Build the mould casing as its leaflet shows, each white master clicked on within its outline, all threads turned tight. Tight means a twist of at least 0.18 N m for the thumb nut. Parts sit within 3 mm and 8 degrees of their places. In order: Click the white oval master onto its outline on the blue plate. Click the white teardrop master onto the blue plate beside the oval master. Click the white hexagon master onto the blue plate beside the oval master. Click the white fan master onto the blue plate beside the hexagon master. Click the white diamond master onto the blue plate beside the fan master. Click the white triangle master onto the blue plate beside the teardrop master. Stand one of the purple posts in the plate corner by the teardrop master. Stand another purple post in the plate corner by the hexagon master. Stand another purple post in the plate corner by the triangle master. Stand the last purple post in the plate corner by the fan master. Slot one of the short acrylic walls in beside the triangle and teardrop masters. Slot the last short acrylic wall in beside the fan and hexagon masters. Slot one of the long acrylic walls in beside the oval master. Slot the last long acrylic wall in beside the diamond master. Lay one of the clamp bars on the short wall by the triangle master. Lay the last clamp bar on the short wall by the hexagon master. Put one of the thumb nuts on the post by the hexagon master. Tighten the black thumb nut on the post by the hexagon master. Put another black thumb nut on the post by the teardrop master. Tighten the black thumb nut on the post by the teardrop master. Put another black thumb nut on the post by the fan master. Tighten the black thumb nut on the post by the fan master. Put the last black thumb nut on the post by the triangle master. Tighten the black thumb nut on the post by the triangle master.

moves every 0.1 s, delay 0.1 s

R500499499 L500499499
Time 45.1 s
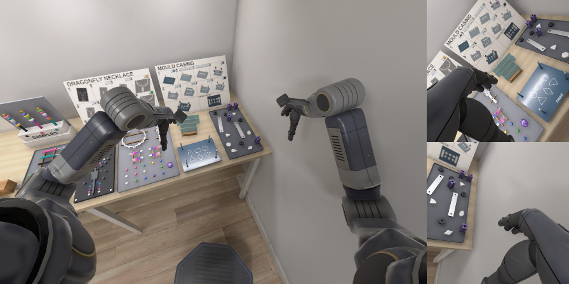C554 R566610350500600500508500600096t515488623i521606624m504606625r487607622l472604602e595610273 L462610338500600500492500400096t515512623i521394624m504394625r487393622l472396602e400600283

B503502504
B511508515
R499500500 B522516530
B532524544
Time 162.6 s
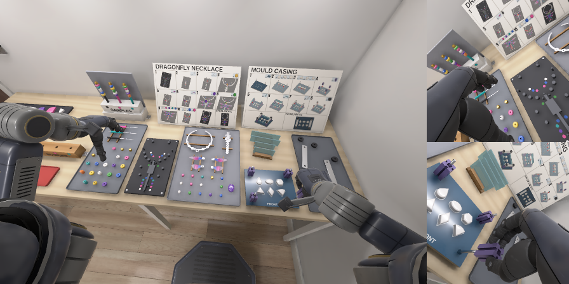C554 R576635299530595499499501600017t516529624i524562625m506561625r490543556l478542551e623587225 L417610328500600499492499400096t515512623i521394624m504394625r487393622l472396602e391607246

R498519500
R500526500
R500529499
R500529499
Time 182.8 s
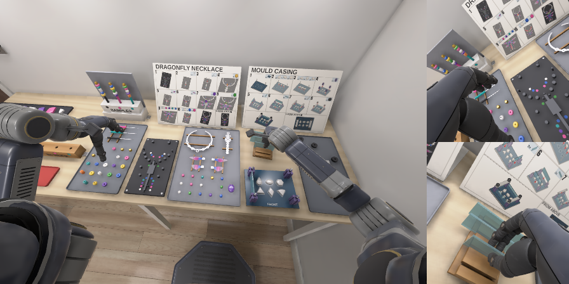C554 R560655361502600507524493597006t515536624i524557625m507557625r490541566l478539560e601610268 L417610328500600499492499400096t515512623i521394624m504394625r487393622l472396602e391607245

Rt500503500i500495500m500495500
Rt501501499i499499499m499499499
Rt501506498i499498498m499498498r500500499l501500498
Rt501511496i499497498m499497497r500500497
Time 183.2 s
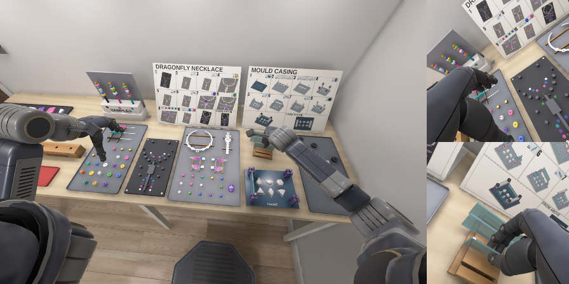C554 R560655361502600507524493597002t515537624i524553625m506554625r490541566l478539560e601610269 L417610328500600499492499400096t515512623i521394624m504394625r487393622l472396602e391607245

Rl501500497
Ri499495499m500496498r500500497
Rm500495498r500500497l501500497
hold
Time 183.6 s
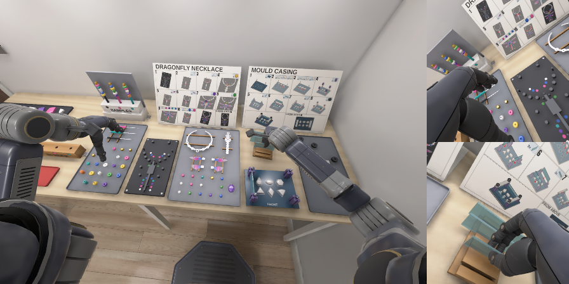C554 R560655361502600507524493597000t515539624i524554625m506554625r490540563l479539557e600610268 L417610328500600499492499400096t515512623i521394624m504394625r487393622l472396602e391607245

Rr500500497l500500498
R501497499i499495498r500500497l500500498
R501489497500498500500
R502480493500494500500r499501498l500501498e511491498
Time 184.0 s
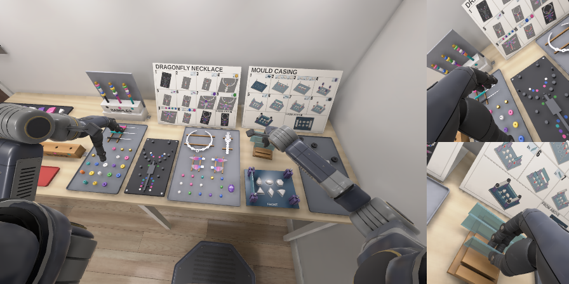C554 R560654361502600507523493597000t515539624i524553625m506554625r491540559l479539554e601609268 L417610328500600499492499400096t515512623i521394624m504394625r487393622l472396602e391607245

R505479486500486500500e520488487
R508482478500478500500e525487476
R510485473500474500500r500501499l500501499e528484469
R511488470500471500500
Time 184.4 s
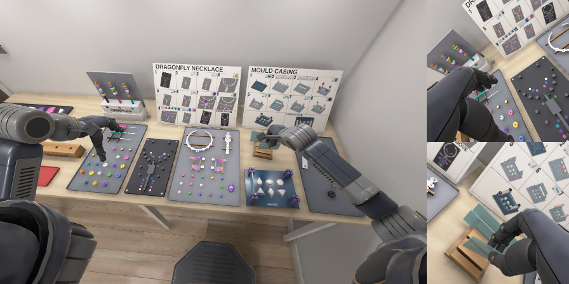C554 R562645354501600507498493600000t515539624i524553625m507554625r490541557l479540552e608605263 L417610328500600499492499400096t515512623i521394624m504394625r487393622l472396602e391607245

R511489470500470501500
R510488471500470501500r500501499l500501499
R510488470500469500500
R511489469499469500500
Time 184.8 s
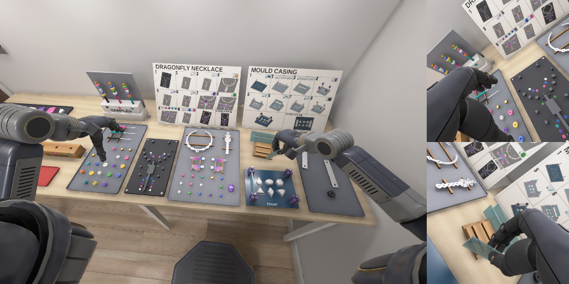C554 R566641342498600507455493589000t515539624i524553625m507554625r490542556l478541551e619595249 L417610328500600499492499400096t515512623i521394624m504394625r487393622l472396602e391607246

R511489470499469500500
R510488471500469501500
R510489471500470501500
R510491470500470500500
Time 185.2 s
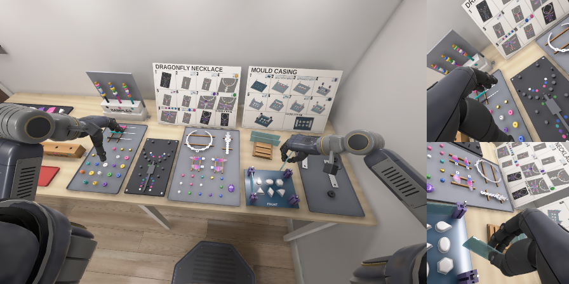C554 R571636329495600505420493559000t515539624i524553625m507554625r490542556l478542551e623589241 L417610328500600499492499400096t515512623i521394624m504394625r487393622l472396602e391607246

R510494470499469500500e503494498
R510496471499470500500e503493503
R508501475499474500500e501496504
R506505481499480500500e500499504
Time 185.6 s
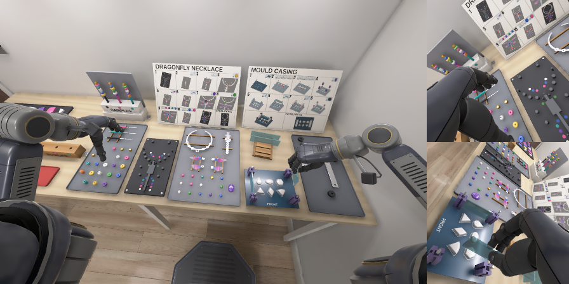C554 R575634316494600503402493519000t515539624i524553625m507554625r490542556l478542551e624587239 L417610328500600499492499400096t515512623i521394624m504394625r487393622l472396602e391607246

R503504489499489500500e500500503
R501501496e500500502
Re500499502
hold
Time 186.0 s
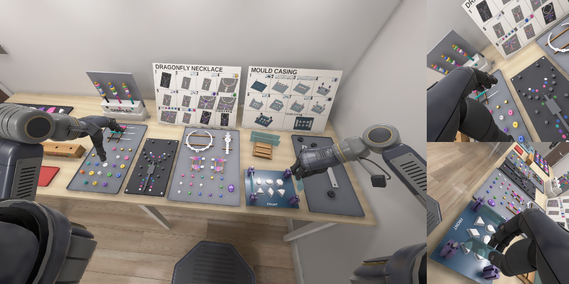C554 R577635312493600501400493505000t515539624i524553625m507554625r490542556l478542551e624587240 L417610328500600499492499400096t515512623i521394624m504394625r487393622l472396602e391607246

hold
hold
hold
R499500499
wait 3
R500507498500501500500
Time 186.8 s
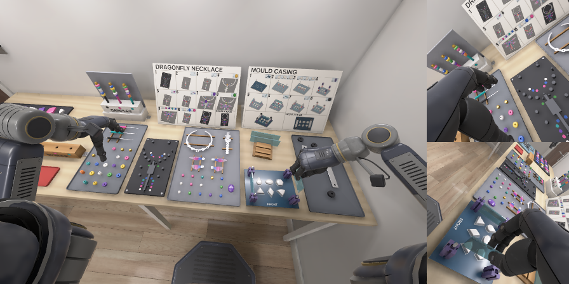C554 R576636312493600501400493505000t515539624i524553625m507554625r490542556l478542551e624587240 L417610328500600499492499400096t515512623i521394624m504394625r487393622l472396602e391607246

R500514497501502500500
R500514496503502499500
R500509496505501499500
R500506497504500500500
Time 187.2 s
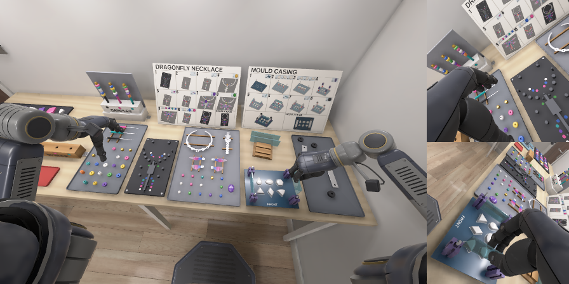C554 R576640312494600503400494507000t515539624i524553625m507554625r490542556l478542551e623590238 L417610328500600499492499400096t515512623i521394624m504394625r487393622l472396602e391607246

R500504498502500500500
hold
R499501499
R500502499498500500500
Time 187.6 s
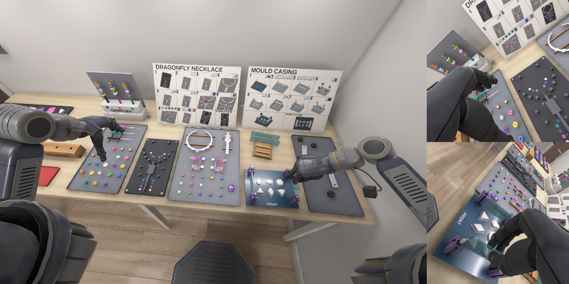C554 R576642311494600506400494507000t515539624i524553625m507554625r490542556l478542551e622592235 L417610328500600499492500400096t515512623i521394624m504394625r487393622l472396602e391607246

R500503500497500500500
R500503501497500500500
R500503501497500500500
hold
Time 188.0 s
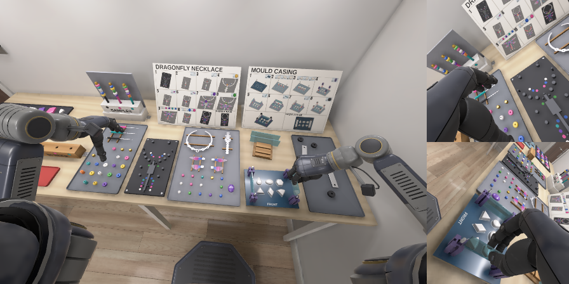C554 R576644311494600503400494507000t515539624i524553625m507554625r490542556l478542551e622592237 L417610328500600499492499400096t515512623i521394624m504394625r487393622l472396602e391607246

hold
hold
R500511499e499502501
R500522499e497507502
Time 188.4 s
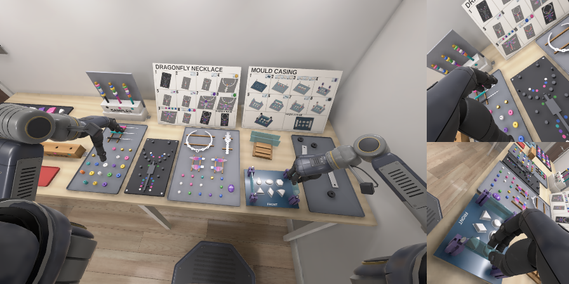C554 R576644312494600501400494507000t515539624i524553625m507554625r490542556l478542551e622592238 L417610328500600499492499400096t515512623i521394624m504394625r487393622l472396602e391607246

R500523499e496509502
R500517500
R500509499
hold
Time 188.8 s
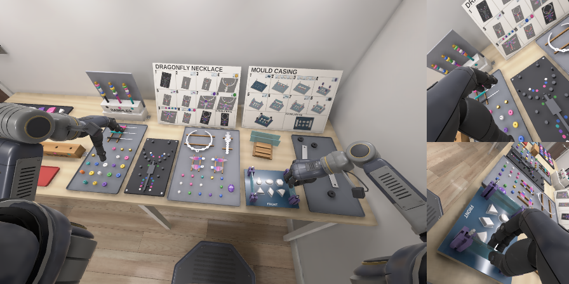C554 R576653312494600501400494507000t515539624i524553625m507554625r490542556l478542551e621595239 L417610328500600499492499400096t515512623i521394624m504394625r487393622l472396602e391607246

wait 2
Rt500507498i499496499m500497499
Rt500502499i500499499m500499499
Rt500499500i500501500m500501500
Rt500498500i500502500m500502500
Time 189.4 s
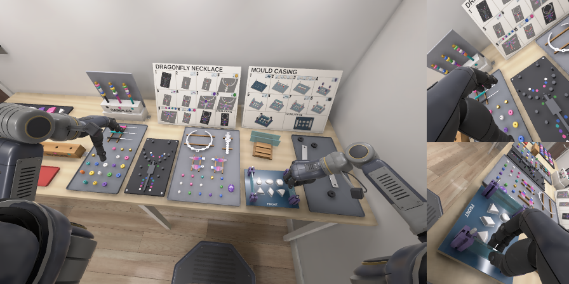C554 R576653312494600501400494507001t514538624i524553625m507554625r490542556l478542551e621595239 L417610328500600499492499400096t515512623i521394624m504394625r487393622l472396602e391607246

Rt500497500i500504500m500504500
hold
Ri500504500m500503500r500499501l500499501
Rm500502500r500497503
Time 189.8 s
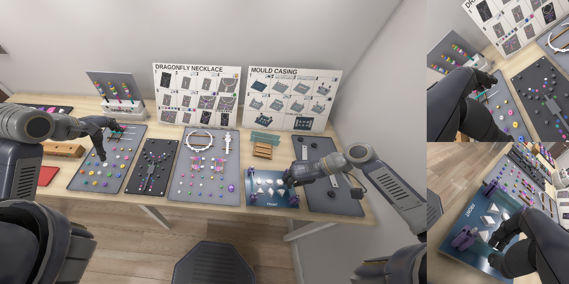C554 R576654312494600501400494507008t514535624i524557625m507558625r490542556l478542551e621595238 L417610328500600499492499400096t515512623i521394624m504394625r487393622l472396602e391607246

R500497500r500498506l501498505
R499488501500502500500i500501500l501499503
R498478503500504500500l501499505
R497475511500510500500t501499500r500500502l500499504
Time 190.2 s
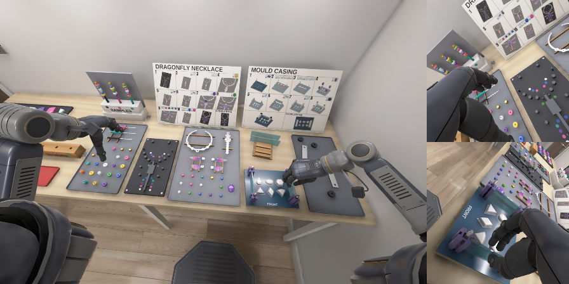C554 R576650312494600501401494510010t514535624i524559625m507559625r490540562l478540555e621595238 L417610328500600499492499400096t515512623i521394624m504394625r487393622l472396602e391607246

R495476519500517501500r500500502e504492503
R493481527500524501500r500500502e503493505
R492486532500529500500r500500502l501500501
R491493534500530500500r500500502
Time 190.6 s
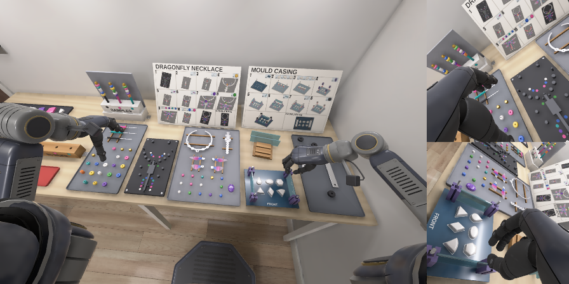C554 R574641322494600502408494538011t515534624i524560625m507559625r490540564l478539559e623591240 L417610328500600499492500400096t515512623i521394624m504394625r487393622l472396602e391607246

R491498534501530500500r500500502
R491503533501530500500e499498515
R491506533501530501500t500500501e498498519
R491507533501530500500e495502524
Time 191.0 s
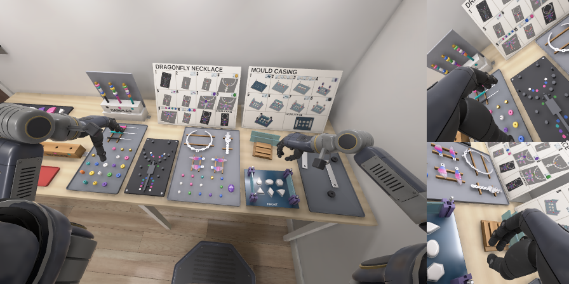C554 R570641336496600504430494571011t515534624i524560625m507559625r490540566l479539559e622591245 L417610328500600499492499400096t515512623i521394624m504394625r487393622l472396602e391607246

R490507534501530500500
R490506534501531500500
R490507534501531500500
R491507534501530499500
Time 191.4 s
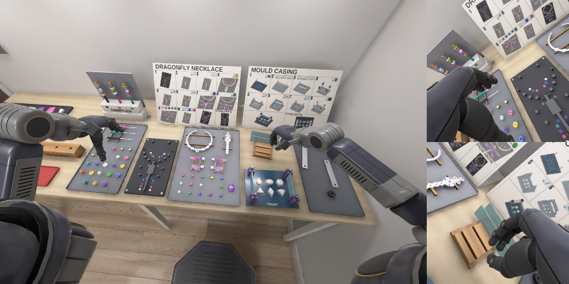C554 R566644353498600506475493596011t515534625i524560625m507559625r490540566l479539559e618594257 L417610328500600499492500400096t515512623i521394624m504394625r487393622l472396602e391607246

R492507532500529499500
R493507529500527499500e473509535
R494506524501523499500e476504531
R496503513501513499500
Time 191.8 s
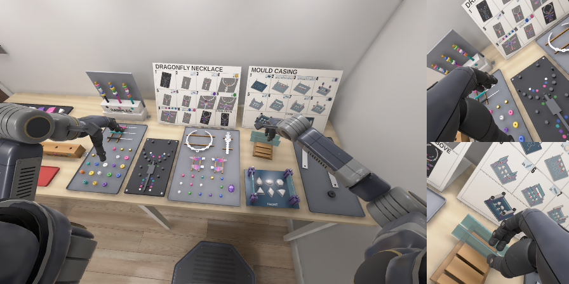C554 R562647367500600507516493599011t515534625i524560625m507559625r490540566l479539559e607600272 L417610328500600499492499400096t515512623i521394624m504394625r487393622l472396602e391607245

R499501503
hold
hold
R500500499500500500500
